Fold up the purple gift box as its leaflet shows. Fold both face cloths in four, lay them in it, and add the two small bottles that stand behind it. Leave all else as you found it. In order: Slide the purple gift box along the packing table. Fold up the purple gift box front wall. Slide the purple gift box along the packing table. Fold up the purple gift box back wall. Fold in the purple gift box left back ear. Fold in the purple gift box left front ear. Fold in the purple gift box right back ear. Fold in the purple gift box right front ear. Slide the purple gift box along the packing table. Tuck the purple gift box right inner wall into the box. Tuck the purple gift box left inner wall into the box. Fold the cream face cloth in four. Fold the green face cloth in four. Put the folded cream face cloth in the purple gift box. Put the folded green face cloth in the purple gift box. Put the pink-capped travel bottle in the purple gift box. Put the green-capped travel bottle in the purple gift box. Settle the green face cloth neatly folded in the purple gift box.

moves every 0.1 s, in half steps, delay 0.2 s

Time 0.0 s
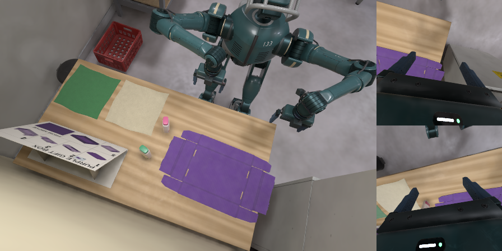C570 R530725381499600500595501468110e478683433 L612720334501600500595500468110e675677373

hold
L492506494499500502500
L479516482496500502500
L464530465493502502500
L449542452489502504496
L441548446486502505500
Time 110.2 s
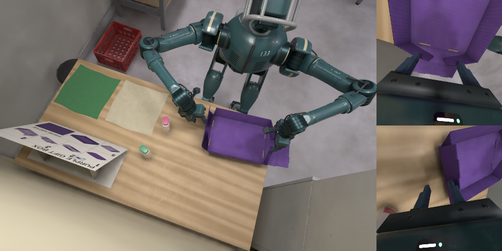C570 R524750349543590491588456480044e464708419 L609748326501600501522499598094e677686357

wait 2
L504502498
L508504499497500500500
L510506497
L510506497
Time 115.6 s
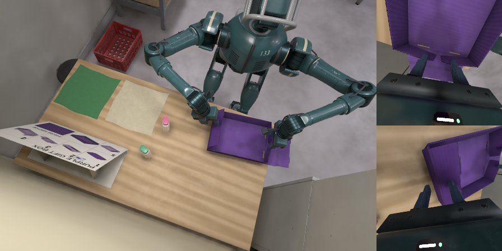C570 R539748345542590491588457480044e471707408 L610753326500600499522501598056e678688356

R513524490
R510526490502500501500
R507526490501500506500
R503526492503500510500
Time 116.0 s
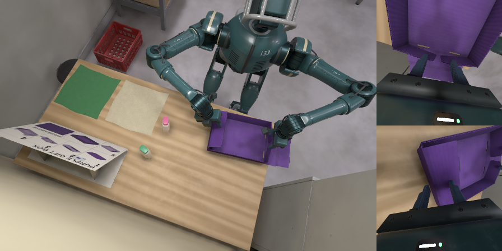C570 R542751344542590490588457480047e473708407 L610753326500600499522501598056e678688356

R500524493503500510500
R499520492503500510500e509492492
Re508490493
R498510496502502504500
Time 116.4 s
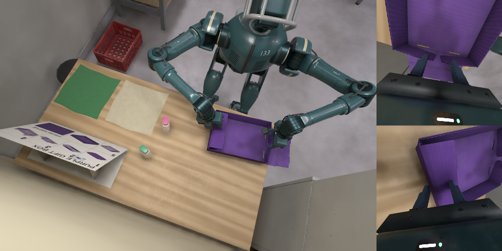C570 R543755343538592492590461480047e475708404 L610754326500600500522500598055e678689356

hold
hold
R498512496501500506497
R498514496503500510493
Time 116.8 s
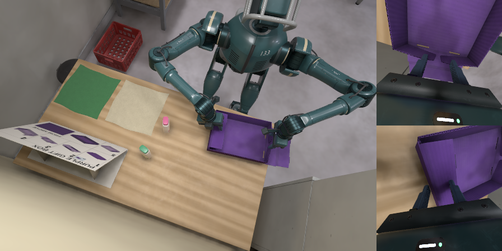C570 R543756342536593492591463480047e475707404 L610754326500600500522500598055e678688356

R496518495505502514500
R494520495504502515496
R494520495504500515500
R495520496505500516494
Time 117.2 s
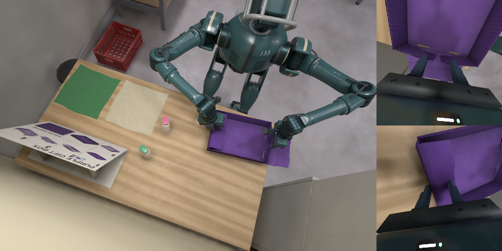C570 R543757342532595493592468480041e477706402 L610754326500600500522500598055e678688356

R496518499504500518496 L501516498
R496516499504500518495
R496516499505500516495
R493514500504502515492
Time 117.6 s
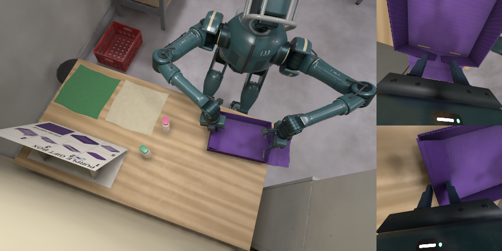C570 R542759342521598495595478479034e480704399 L610754326500600499522501598056e678689356

R496516499503502512500
R494514501503500512494
R496512499503500510500
R497512500502500507500
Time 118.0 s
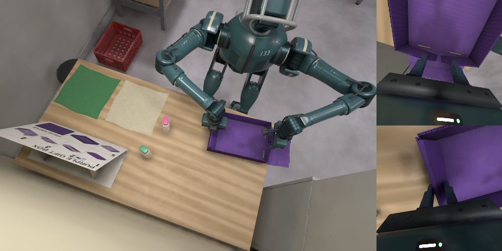C570 R541761342511599497597489478026e484702397 L610754326500600499522501598057e678689356

L500512500502500501497
hold
hold
hold
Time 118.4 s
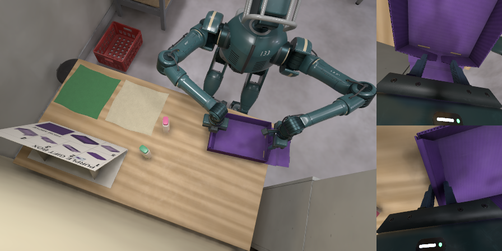C570 R541762342506600498597494478023e485702396 L610754326500600500522501598057e678689356

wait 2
R496506499502500504494
R494506498 L500510500500500500503
R491506498502500507493 L500510500500500500503
R491508498501500508500 L500510500501500498503
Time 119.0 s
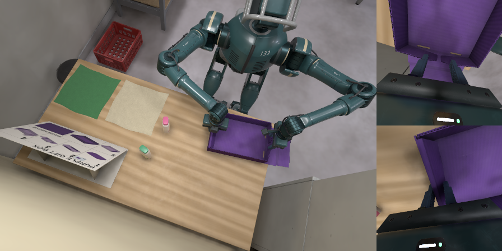C570 R541762342505600499598495479022e486702395 L610755326499600500522500598054e678689356

R493508500502502507500
R493508500502502507500
hold
L500508500
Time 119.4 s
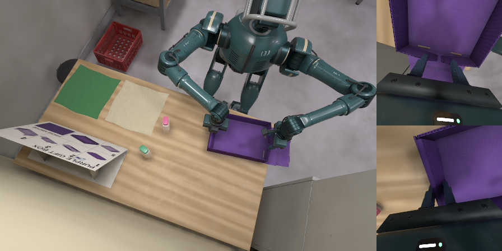C570 R541762342502600499598498479021e487701395 L610755326500600500522501598056e678689356

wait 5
R494506498502502501490
R496504499501502498500
R496500499501502496500
R497500500501502496490
R498500499500502497491
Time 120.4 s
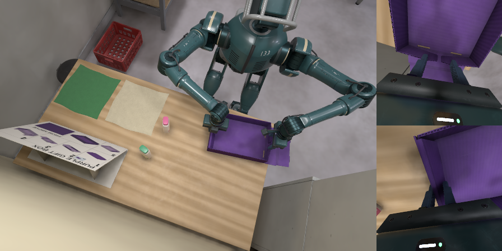C570 R540762342503600499598496479019e486701395 L610755326500600500522500598056e678689356

R498500499500502497492
R498500499501502498492
R500502500500502500492
hold
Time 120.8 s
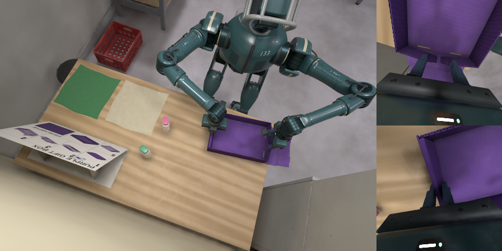C570 R540762342507600498597492479015e484702396 L610755326500600500522500598056e678689356

hold
hold
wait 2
R501502498502502504510
R500502497502502504506
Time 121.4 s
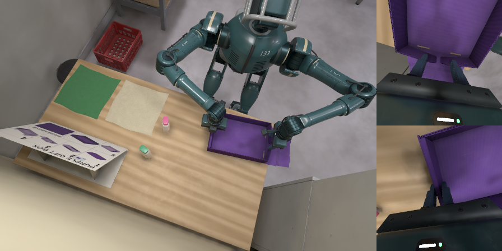C570 R540762342507600498597493479014e484702396 L610755326500600500522500598056e678689356

R500502497502502504500
R498504499501500506500
R500510500501500508500
R501516498503500510500
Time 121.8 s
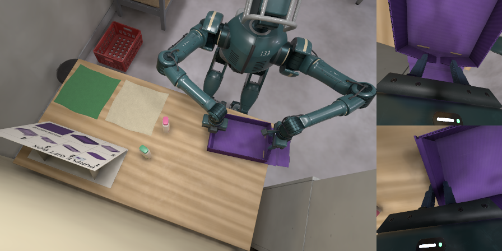C570 R540762342505600499597495478021e485702396 L610755326500600500522500598056e678689356

R501520498502500507500
R501522498502500504500
R500518500
R500516500502502501490
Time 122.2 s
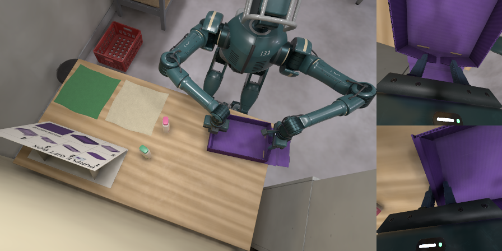C570 R540764341500600500598500478021e488702394 L610755326500600500522500598056e678689356

R499512502500502500490
R497510500500500500490
R499510502502500501491
R500510500501500498492
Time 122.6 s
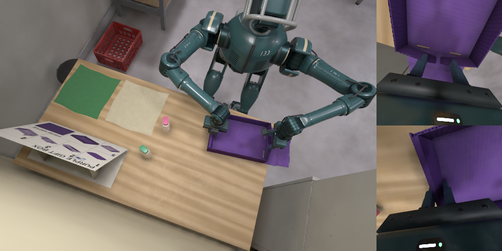C570 R540765341500600500598500478018e488702394 L610755326500600500522500598056e678689356

R500510500501502498492
R500510500501502496493
R500508500501500496495
R500508500499500494495
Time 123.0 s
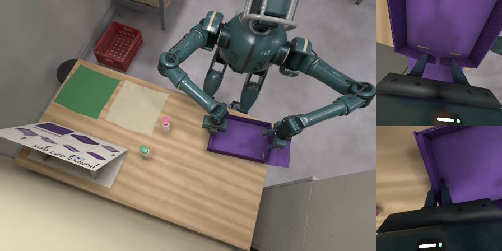C570 R540765342501600499598499478010e487703394 L610755326500600500522500598057e678689356

R500508500499502494495
hold
hold
hold
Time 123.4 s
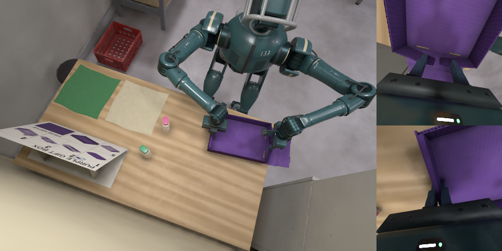C570 R540765342502600499598498479009e486703395 L610755326500600500522500598057e678689356

hold
R501508498499502494507
R501508498500502497500
R500508497501502498500
R498510499502500501500
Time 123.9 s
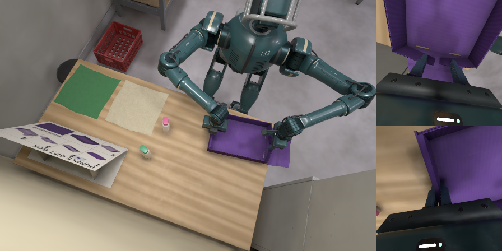C570 R540765342501600499598499479009e487703394 L610755326500600500522500598057e678689356

hold
R500512497
R500514497502502501500
R500516497
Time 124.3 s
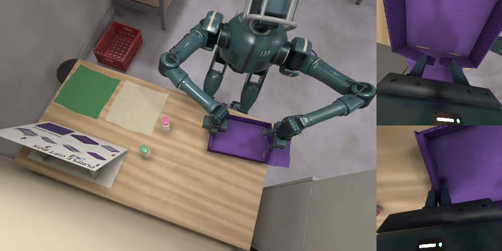C570 R540765342500600500598500479009e487703394 L610755326500600500522500598056e678689356

R501518498
hold
R501518498
hold
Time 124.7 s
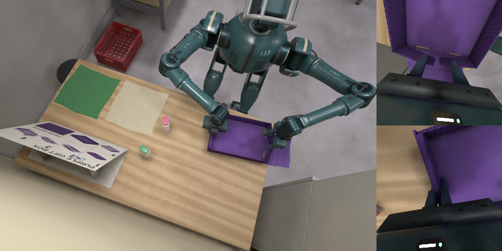C570 R540766341499600500598501479010e488703394 L610755326500600500522500598056e678689356

hold
R500516500
hold
hold
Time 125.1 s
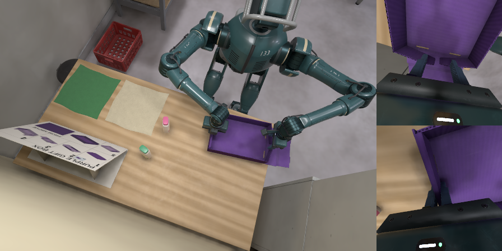C570 R540766341499600500598501478009e488703394 L610755326500600500522500598056e678689356

hold
R500514500501500498510 L501490498
R500512500501500498512 L504476498500502500496
R497510500 L509464494499510502500
R500502500498502499508 L515464494499520504494
R503494500 L520474493497528508500
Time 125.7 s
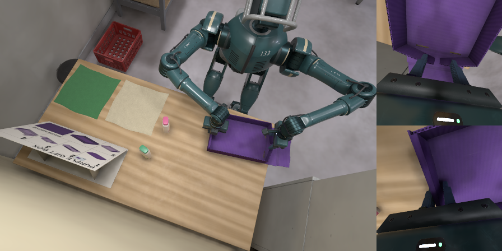C570 R540767341499600500598501479021e488703394 L611753326500600500522500598054e678689357

R503494500500500500507 L522488494498534509495
R501496498 L522494494498536509500
R504498498501500498508 L524496495498536509495
L524496495498536509500e524510515
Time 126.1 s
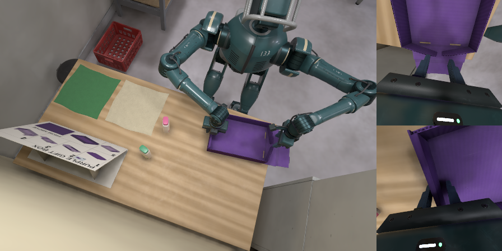C570 R540767341499600500598501478036e487703394 L614748325495600500540502591043e683690359

R503500500500500500507 L524496495500536507495
R503498500 L523494492498536509500
R503498500500500500508 L525496494498534509495
R506498499 L525498494497534510500
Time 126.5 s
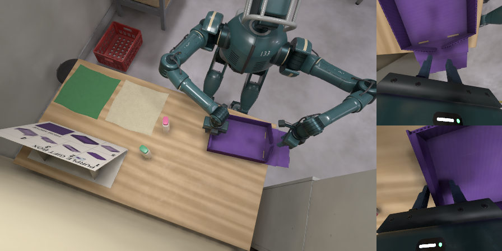C570 R540766341500600500598500478051e488703393 L619747324489599501563506577033e689693363

R504500498500500500507 L524502495496534512496
R503500500 L526506495494534515500
R503500500500500500507 L529508492492532517495
R504500501 L529510492490530517500
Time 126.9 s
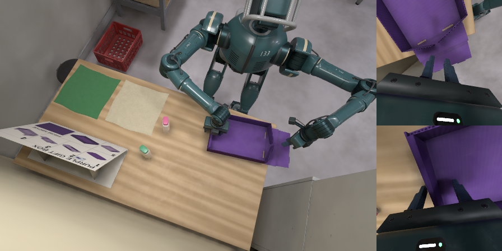C570 R541766341500600500598500478066e489703393 L625746322480598503581515556024e696699367

R506500499500500500508 L526512492490530517496
R506500499e503494500 L528512493491530518500
R506500499500500500507e503494500 L528510493491530518496
R507500498e503496500 L528510493491532518500
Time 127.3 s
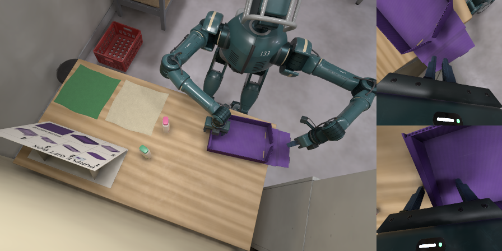C570 R542766341500600500598500478081e489703393 L630748321469595502588528538015e701704371

R507500498500500500508 L528510493491532518497
R507500498 L528510493491530518500
R508500499500500500507 L529510494490530517500
R508502499 L529510494490530517500
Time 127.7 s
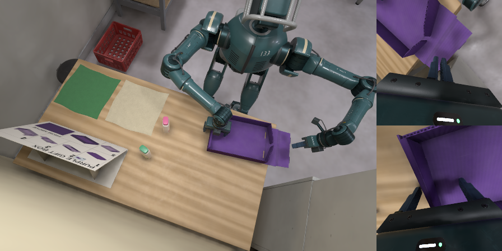C570 R543766341500600500598500478096e490702392 L636750320457590505589542515006e705708376

R507502498500500500505 L528512493491530518494
R511502496 L524522495494528518500
R515502496 L517532498495522516500
R518504496 L508542499498512513500
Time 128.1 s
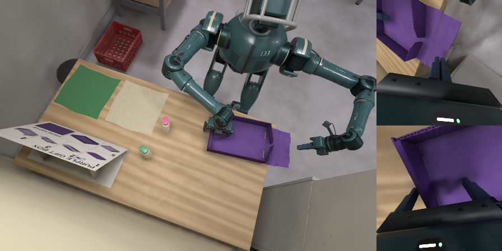C570 R545766340500600500598500478108e491702391 L642752318446584509584554493000e707711379

R518504496 L502546501500504510500
R514504498 L497540500500500507500
R510502497e504502498 L498528499501500506500e500514500
R504502498e504500498 L500514500e500514500
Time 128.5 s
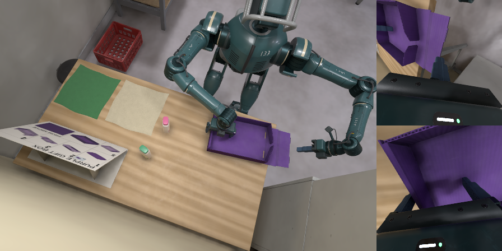C570 R549767339500600500598500478108e494703390 L644761318439578514576562483000e707713379

hold
hold
hold
R500500500
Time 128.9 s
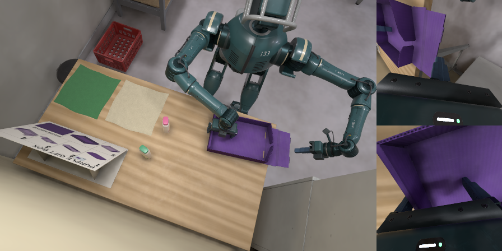C570 R550767339500600500598500478108e495703389 L644764318437576514575564483000e707715379

hold
R500498503
hold
hold
hold
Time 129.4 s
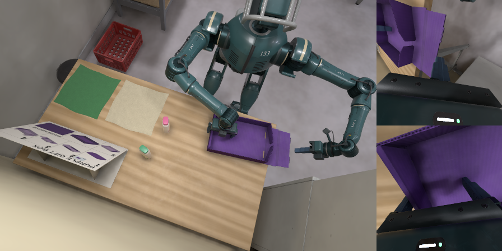C570 R550767339500600500598500478108e495703389 L644764318437577514575564483000e707715379

R500504500
R500508500
R500514500
R500514500
R500516500
R500516500
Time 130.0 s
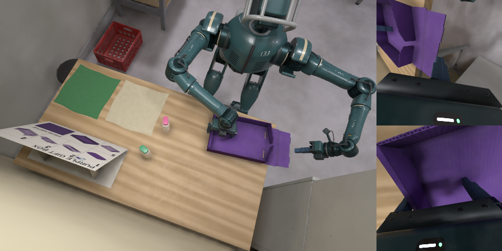C570 R550768339500600500598500478108e495703389 L644764318437577514575564483000e707715379

R499516502
hold
hold
hold
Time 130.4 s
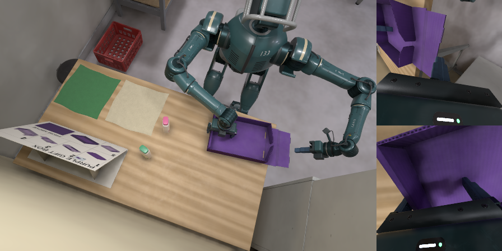C570 R550768339501600499598498478108e494704389 L644764318437577514575564483000e707715379

L498508499
Re506504495 L498516499e500510500
Re506504495 L497526500e500518500
Re506504495 L497532500e500524500
L493532500e496522499
L487534500e497518498
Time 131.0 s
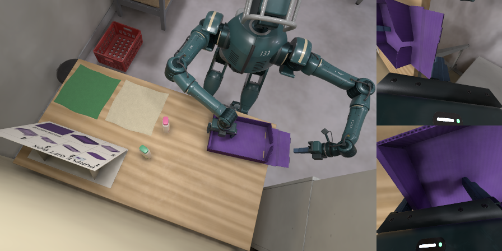C570 R550768339501600499598498478108e494704389 L644767318437577514575564483000e707717379

L483530502e497512498
L479526504
L479522504
R499518502 L480520503
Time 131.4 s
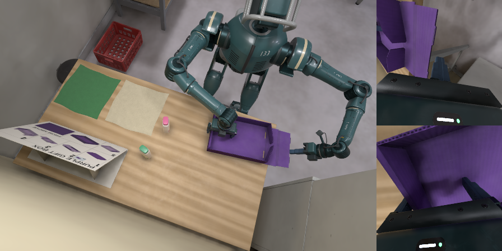C570 R550768339501600499598498478108e494704389 L641774319437577514575564483000e707722378

L486516502
L490510500
R499516502 L496506499
hold
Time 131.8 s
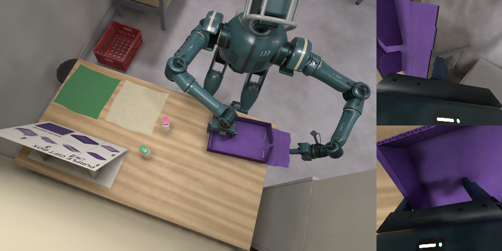C570 R550768339501600499598498478108e494704389 L637778320437577514575564483000e706722377

hold
hold
L498492499
L498484499
L498476499501498498500
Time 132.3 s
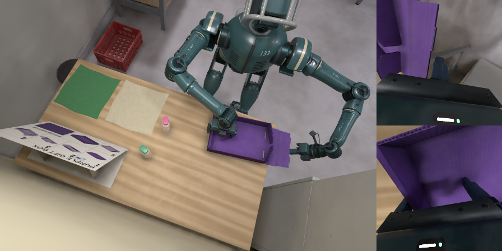C570 R550768339501600499598498478108e494704389 L637779320437577514575564483000e706723377

L498470499
L497466500
L496464499
L494464501
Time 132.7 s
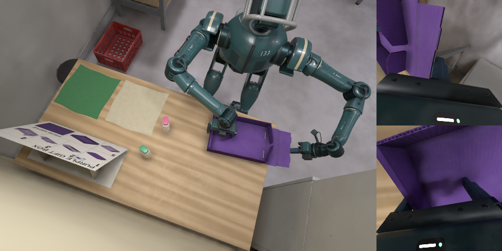C570 R550768339501600499598498478108e494704389 L637774320438577514575564484000e706722378

L493466500
L489468502
L486468502500500497510
L486468502498500493507
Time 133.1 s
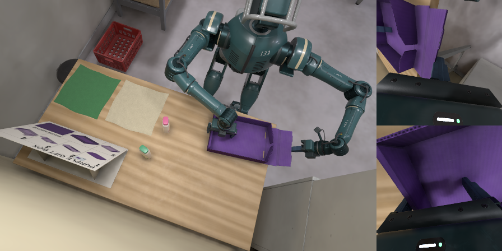C570 R550768339501600499598498478108e494704389 L636766320438577514575564484000e706721378

L483470502497500490510
L480472503498500489500
L479472504498500489510
L476476505498500489500
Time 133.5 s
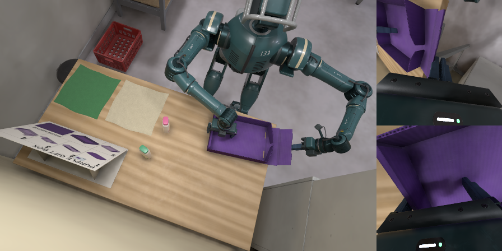C570 R550768339501600499598498478108e494704389 L633759321441580512578560483008e706720377

L474476505497500490507
L472476504497502490500
L471478506497502490509
L468480506499500492500
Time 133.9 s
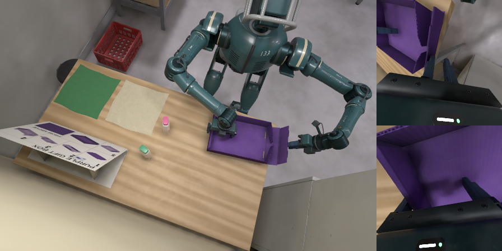C570 R550768339502600499598498478108e494704389 L629754321449585511583553483023e704719373

L468482506499500492509
L465486506499500494500
L465490506499500494500
L471494506
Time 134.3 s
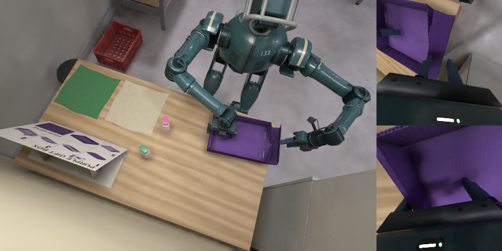C570 R550768339501600499598498478108e494704389 L622749323456589509587545481041e699718367

L474494505500500497503
L478496503500500497500
L483498502
L492500501
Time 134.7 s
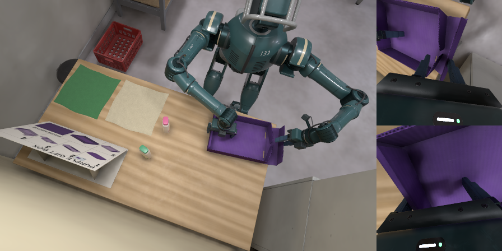C570 R550768339501600499598499478108e494704389 L617748324458590509589543481044e696718365

hold
hold
L508502496502500501497
L519502494500502503493
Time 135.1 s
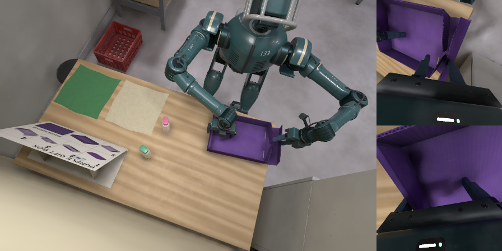C570 R550768339501600499598498478108e494704389 L615747324459591509589542481044e695718363

L532502491
L541504488500500503490
L547504488502500504500
L548502489502500504486
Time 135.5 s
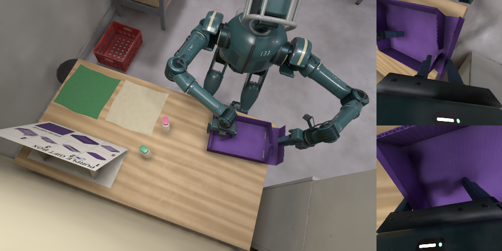C570 R550768339501600499598498478108e494704389 L620748323458590509588543480033e697718365

L547500488500500503500
L547500488500500503489
L543500490
L537500490500500503494
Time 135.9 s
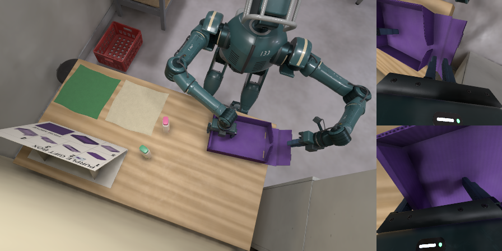C570 R550768339501600499598498478108e494704389 L631748321455589510587546481006e702718371

L526502492
L519502494502500501500
L510502497
hold
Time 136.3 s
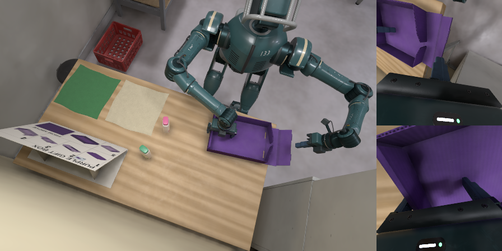C570 R550768339501600499598498478108e494704389 L637748320454588510586547481000e704718374

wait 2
L500500497
L500504497500500503500
L502510497501500506500
L507520498501500508500
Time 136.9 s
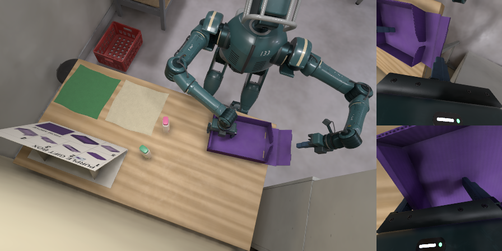C570 R550768339501600499598498478108e494704389 L638747319454588510586547481000e704718374

L511528496503500512500
L514532495504500515500
L511532496504500515500
L507532498504500515500
